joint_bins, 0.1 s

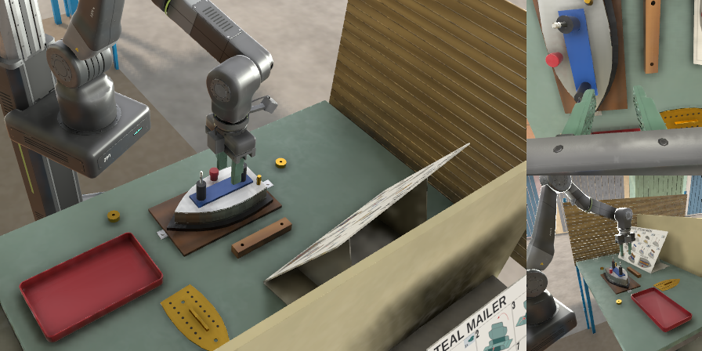R joints 7 34 76 0 69 -72, 571 -130 177, 0 0 -100, 91 -42 0, 42. Torso joints 460. Base. Camera 1009 -903 1036, -30 65 -70, 87 48 7

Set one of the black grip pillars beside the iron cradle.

130 122 141 128 122 126 97 128 128 128 128
